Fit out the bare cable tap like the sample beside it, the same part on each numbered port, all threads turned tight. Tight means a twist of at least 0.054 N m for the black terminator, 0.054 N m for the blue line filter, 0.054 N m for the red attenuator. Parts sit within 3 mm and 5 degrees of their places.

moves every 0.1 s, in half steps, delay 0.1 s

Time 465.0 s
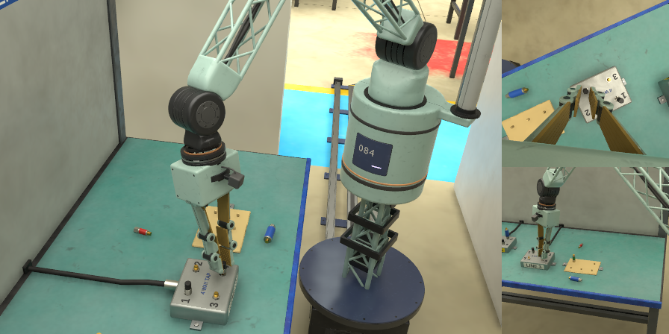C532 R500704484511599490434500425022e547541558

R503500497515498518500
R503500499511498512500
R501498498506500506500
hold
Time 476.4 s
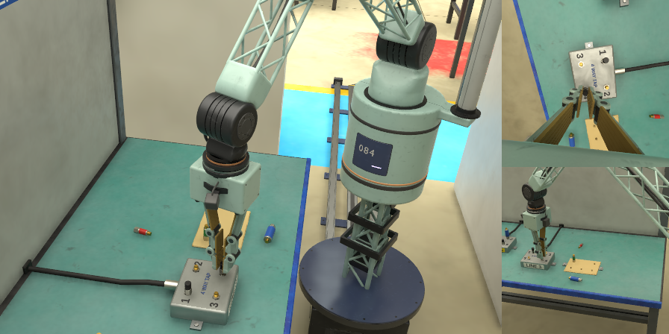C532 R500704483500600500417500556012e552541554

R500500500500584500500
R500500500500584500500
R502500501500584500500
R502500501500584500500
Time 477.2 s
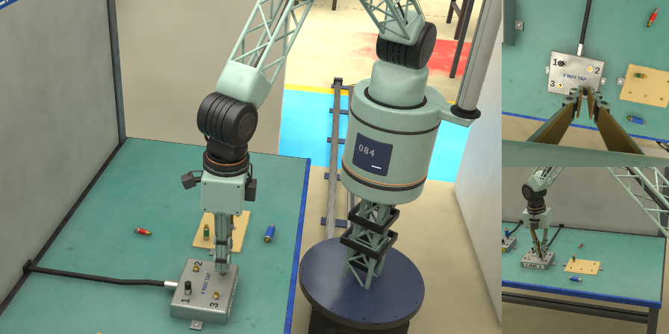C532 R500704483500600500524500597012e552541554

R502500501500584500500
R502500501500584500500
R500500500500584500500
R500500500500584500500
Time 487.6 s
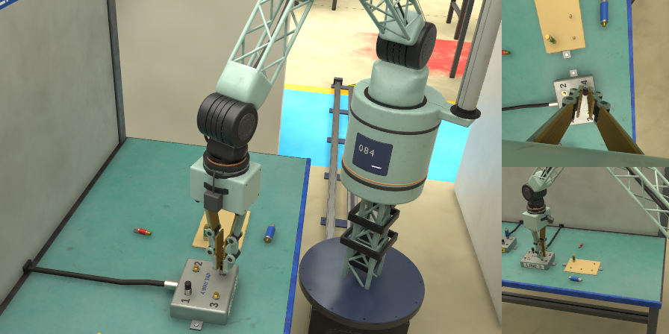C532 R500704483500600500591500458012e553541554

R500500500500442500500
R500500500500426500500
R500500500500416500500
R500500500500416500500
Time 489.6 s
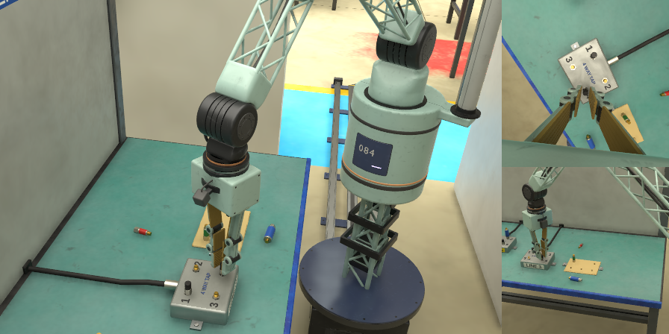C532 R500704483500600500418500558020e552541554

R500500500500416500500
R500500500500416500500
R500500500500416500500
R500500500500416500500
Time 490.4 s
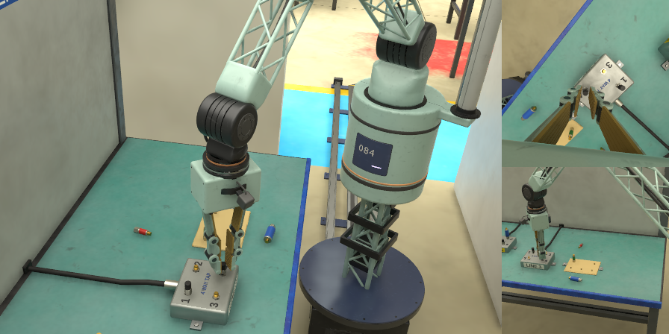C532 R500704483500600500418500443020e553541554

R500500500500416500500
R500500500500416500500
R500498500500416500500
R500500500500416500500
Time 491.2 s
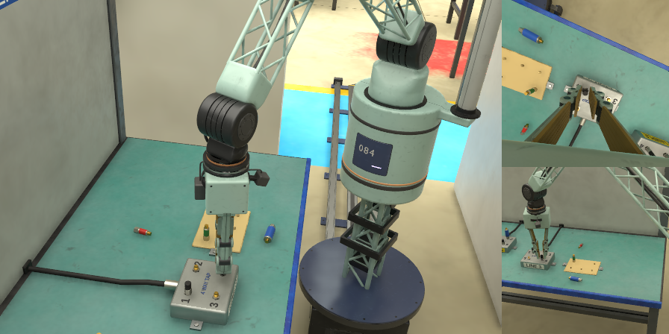C532 R500704483500600500525500403020e553541554

R500500500500416500500
R500500500500426500500
R500500500500456500500
hold
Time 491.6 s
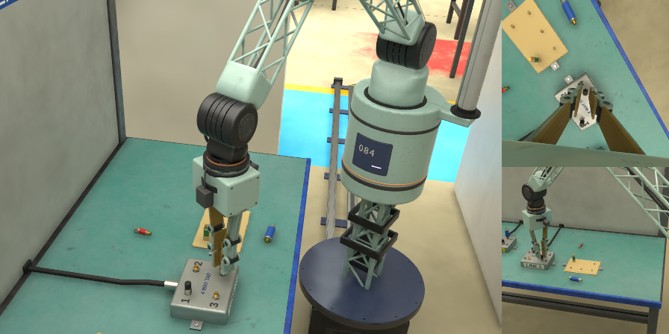C532 R500704483500600500568500427020e553541554

hold
R500500500500518500480
R500500500500536500500
R500500500500558500500
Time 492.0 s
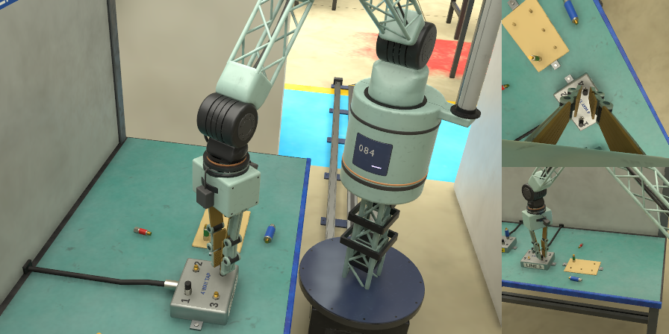C532 R500704483500600500559500419016e553541554

R500500500500574500500
R500500500500582500500
R500500500500584500500
R500500500500584500500
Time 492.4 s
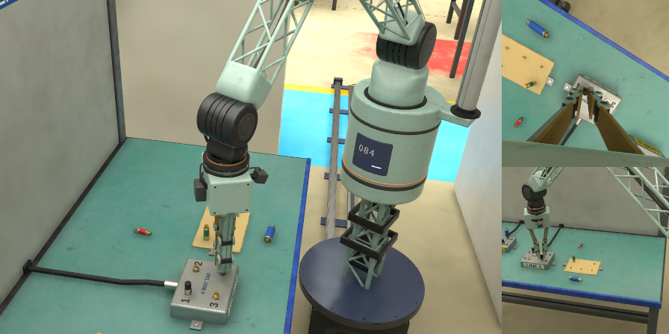C532 R500704483500600500515500401012e552541554

R500500500500584500500
R500500500500584500500
R500500500500584500500
R500500500500584500500
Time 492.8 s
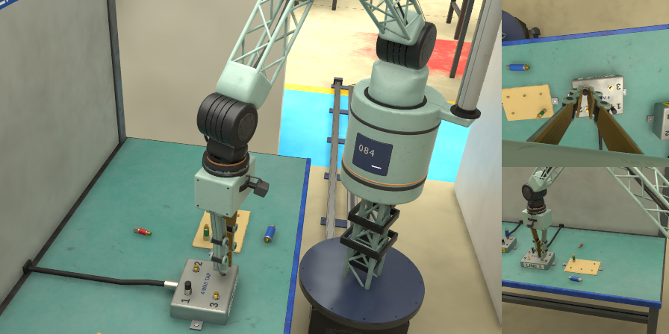C532 R500704483500600500449500414012e553541554

R500500500500584500500
R500500500500584500500
R500500500500584500500
R500500500500584500500
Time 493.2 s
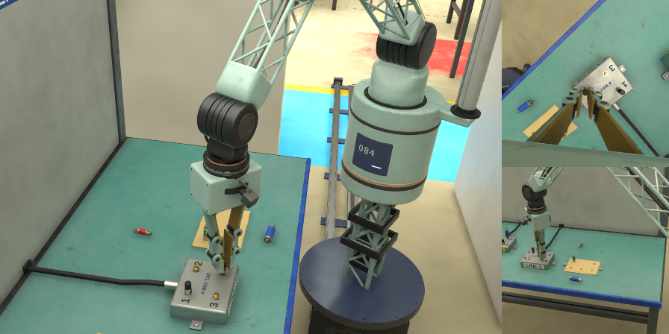C532 R500704483500600500409500459012e553541554

R500500500500584500500
R500500500500584500500
R500500500500584500500
R500500500500584500500
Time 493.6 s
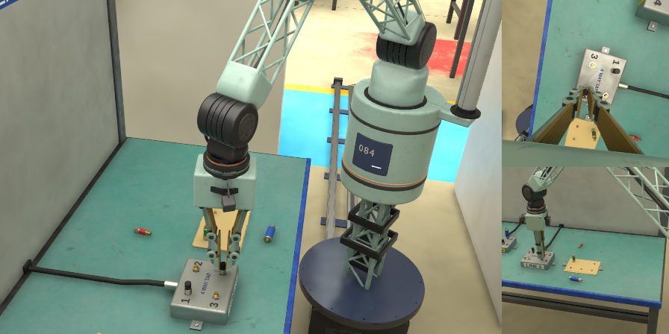C532 R500704483500600500402500518012e553541554

R500500500500584500500
R500500500500584500500
R500500500500584500500
R500500500500584500500
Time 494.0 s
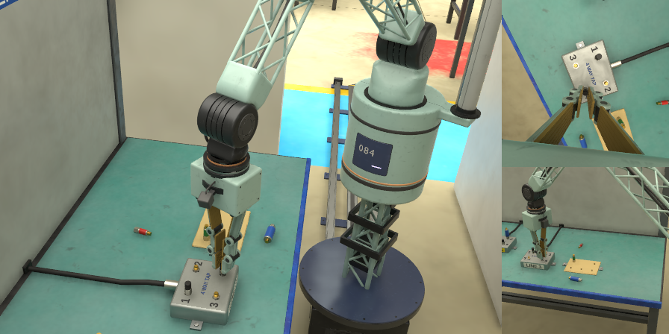C532 R500704483500600500425500566012e553541554

R500500500500584500500
R500500500500584500500
R500500500500584500500
R500500500500584500500
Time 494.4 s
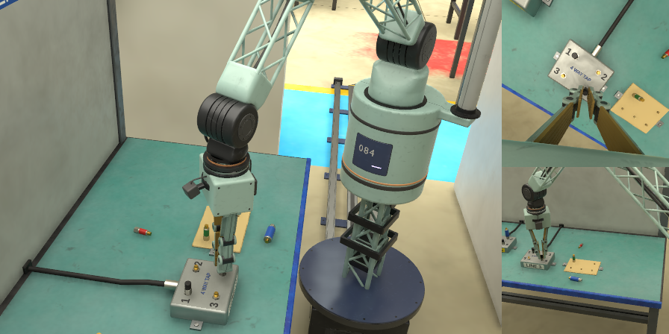C532 R500704483500600500483500599012e553541554

R500500500500584500500
R500500500500584500500
R500500500500584500500
R500500500500584500500
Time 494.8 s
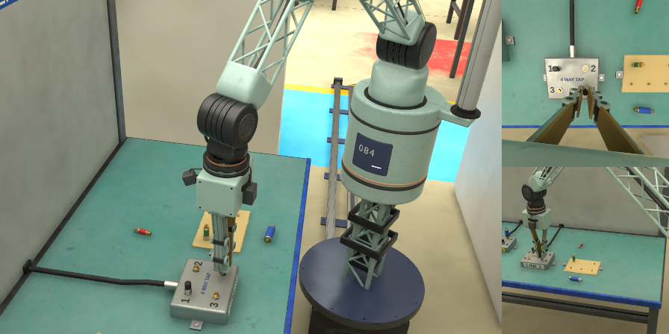C532 R500704483500600500536500593012e553541554

R500500500500584500500
R500500500500584500500
R500500500500584500500
R500500500500584500500
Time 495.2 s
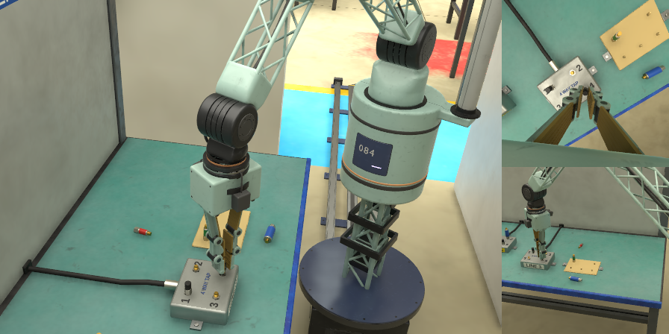C532 R500704483500600500583500556012e552541554

R500500500500584500500
R500500500500584500500
R500500500500584500500
R500500500500584500500
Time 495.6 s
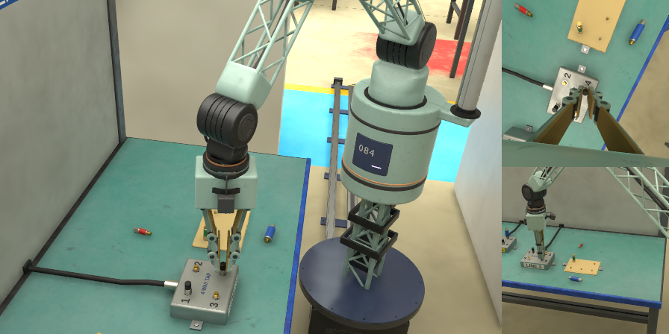C532 R500704483500600500600500491012e552541554

R500500500500574500500
R500500500500544500500
R500500500500516500500
hold
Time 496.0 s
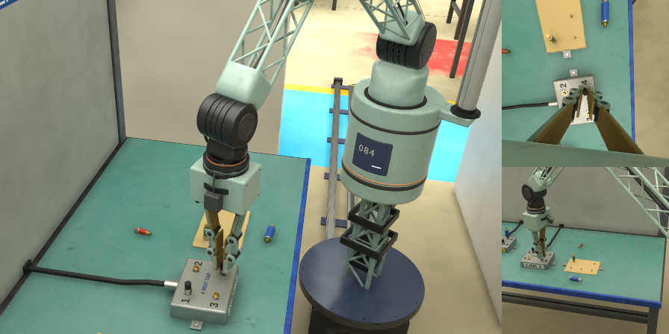C532 R500704483500600500590500457012e552541554

hold
R500500500500484500510
R500500500500466500508
R500500500500442500500
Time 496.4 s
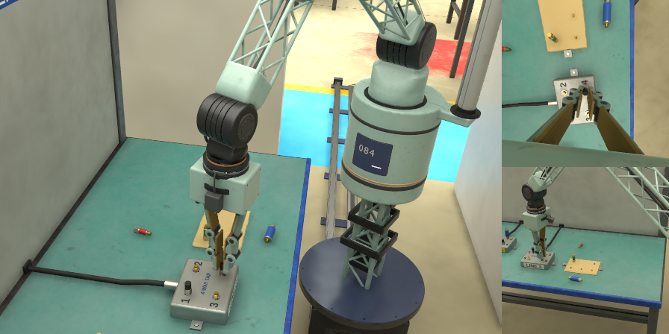C532 R500704483500600500595500468014e552541554

R500500500500424500500
R500500500500416500500
R500500500500414500500
R500500500500414500500
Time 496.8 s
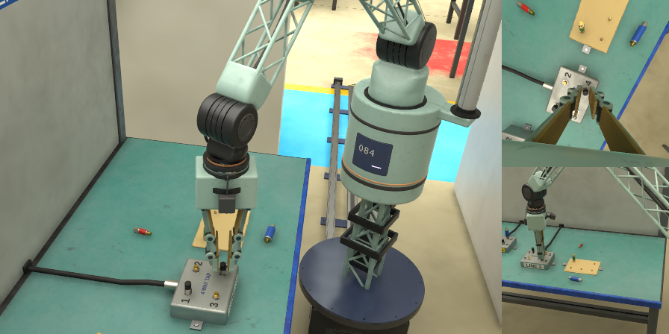C532 R500704483500600500599500517020e552541554

R500500500500416500500
R500500500500416500500
R500500500500414500500
R500500500500414500500
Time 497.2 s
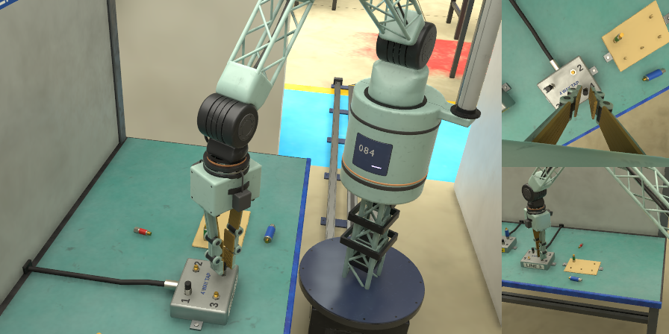C532 R500704483500600500571500571020e553541554

R500500500500416500500
R500500500500416500500
R500500500500414500500
R500500500500414500500
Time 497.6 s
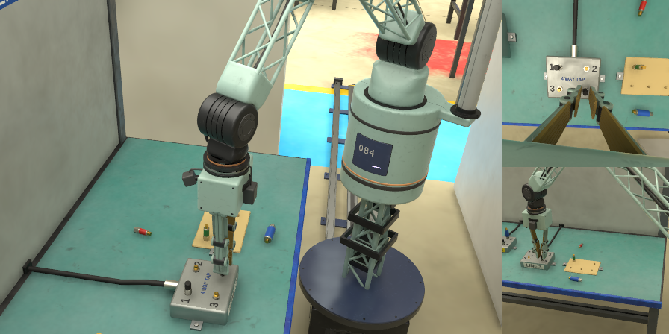C532 R500704483500600500509500600020e553541554

R500500500500414500500
R500500500500416500500
R500500500500416500500
R500500500500414500500
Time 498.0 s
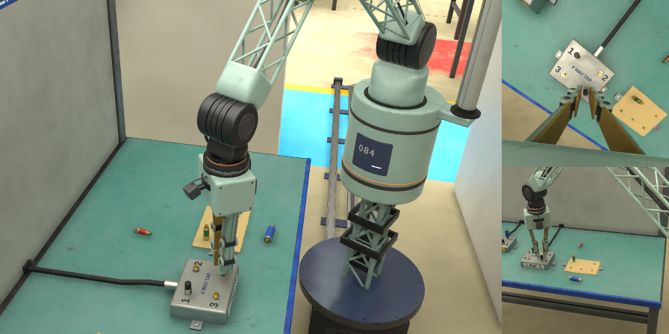C532 R500704483500600500450500586020e552541554

R500500500500414500500
R500500500500416500500
R500500500500416500500
R500500500500414500500
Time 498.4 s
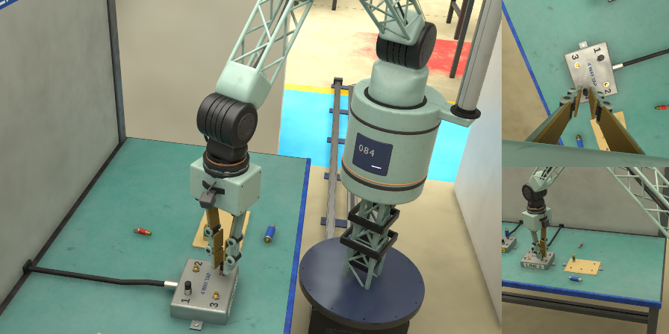C532 R500704483500600500409500541020e552541554

R500500500500414500500
R500500500500414500500
R499500502500416500500
R499500502500416500500
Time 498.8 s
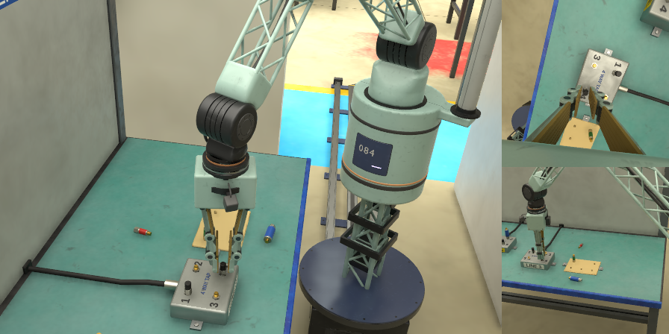C532 R500704483500600500401500488020e552541554

R500500500500414500500
R501500498500414500500
R500500500499416502500
R500500500499416502500
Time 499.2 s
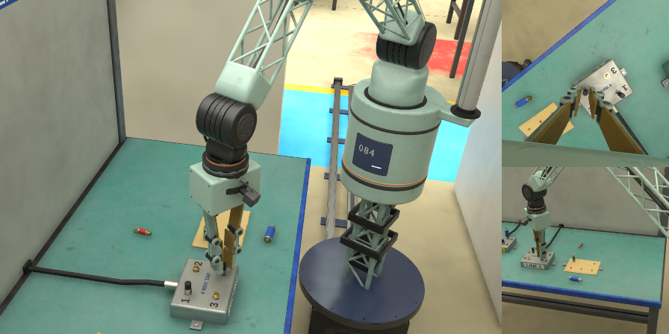C532 R500704483500600500431500428020e552541554

R500500500500414500500
R500500500500414500500
R500500500500434500500
R502498501500466500500
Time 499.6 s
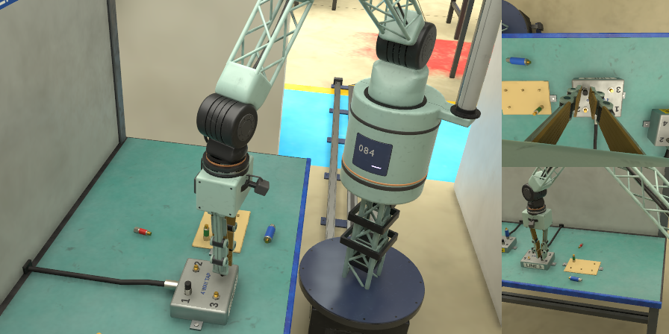C532 R500704483500600500477500403020e552541554

R500500500
hold
hold
R500500500500502500480
hold
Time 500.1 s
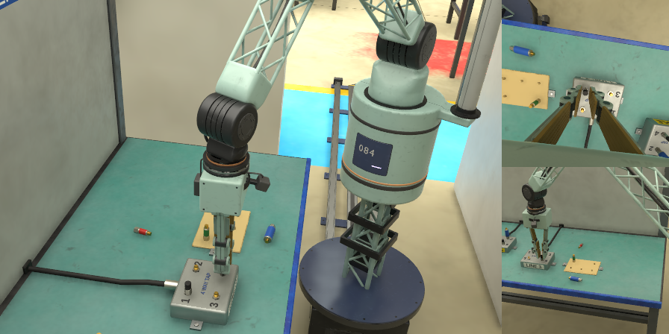C532 R500704483500600500485500401020e552541554

hold
hold
hold
hold
R500500500500518500500
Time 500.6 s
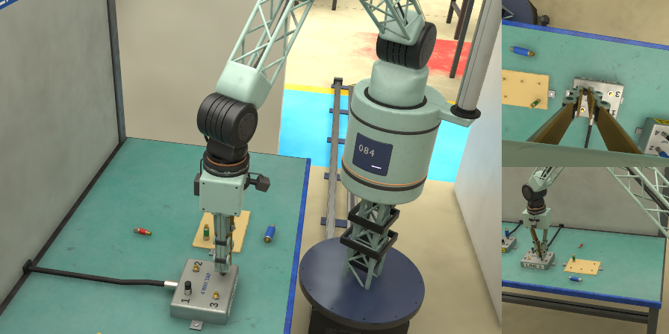C532 R500704483500600500485500401012e552541554

R500500500500550500500
R500500500500576500500
R500500500500584500500
R500500500500584500500
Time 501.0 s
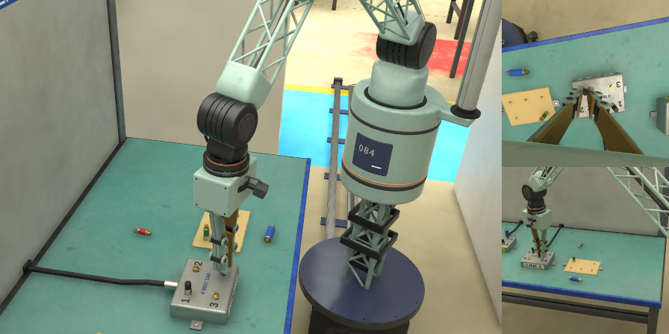C532 R500704483500600500442500418012e553541554

R500500500500584500500
R500500500500584500500
R500500500500584500500
R500500500500584500500
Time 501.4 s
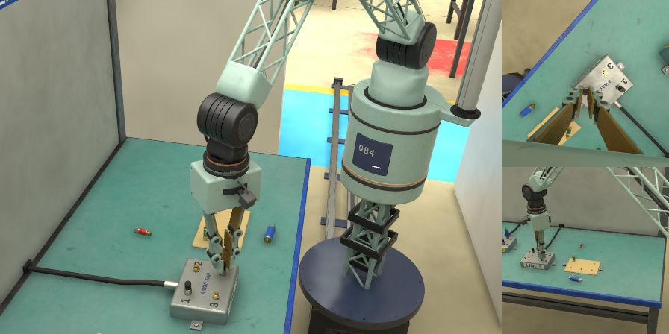C532 R500704483500600500406500466012e553541554

R500500500500584500500
R500500500500584500500
R500500500500584500500
R500500500500586500500
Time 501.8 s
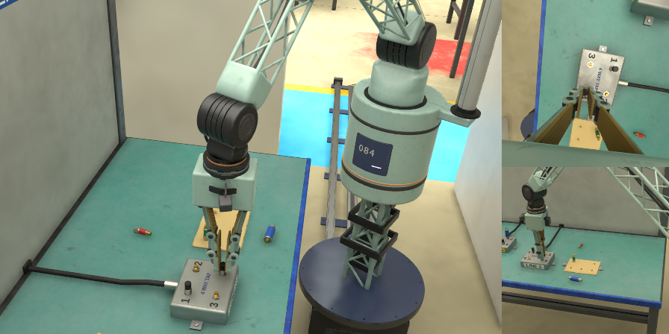C532 R500704483500600500402500518012e553541554

R500500500500586500500
R500500500500584500500
R500500500500584500500
R500500500500584500500
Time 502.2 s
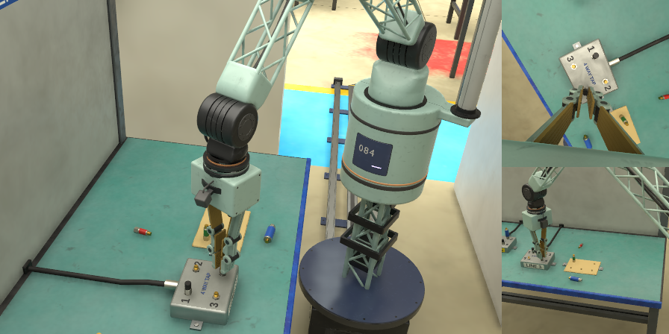C532 R500704483500600500436500577012e552541554

R500500500500584500500
R500500500500584500500
R500500500500584500500
R500500500500586500500
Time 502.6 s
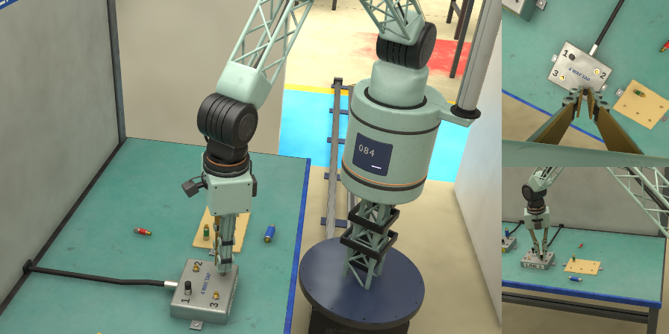C532 R500704483500600500491500600012e552541554

R500500500500586500500
R500500500500584500500
R500500500500584500500
R500500500500584500500
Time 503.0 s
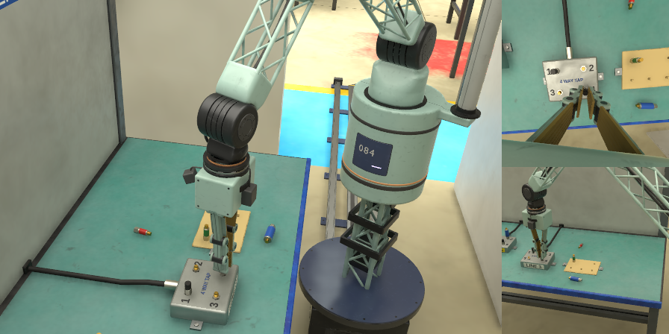C532 R500704483500600500550500586012e553541554

R500500500500584500500
R500500500500586500500
R500500500500576500500
R500500500500544500500
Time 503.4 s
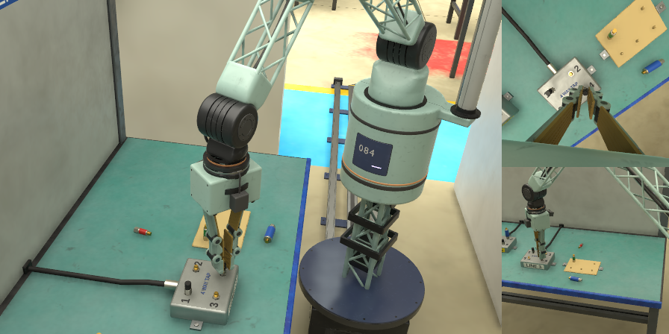C532 R500704483500600500590500544013e552541554

R500500500500516500500
hold
hold
R500500500500500500510
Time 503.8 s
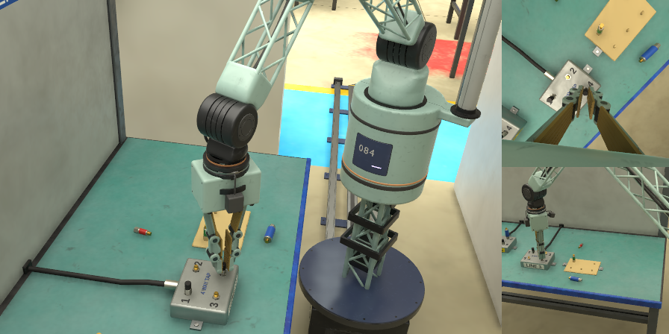C532 R500704483500600500593500538012e552541554

R500500500500500500509
hold
hold
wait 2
R494482504501498503507
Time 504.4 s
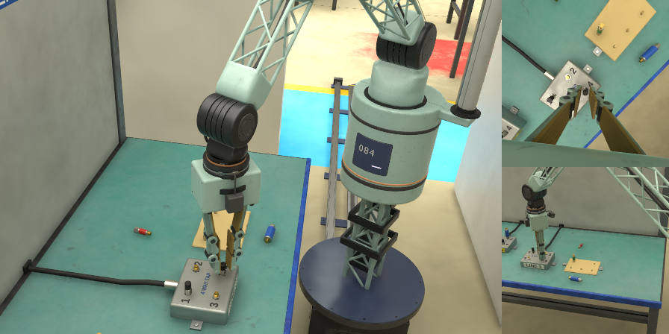C532 R500704483500600500593500538022e552541554

R487464512502494507500
R472456526507486515500
R459466537514480522500
R451480542517478525500
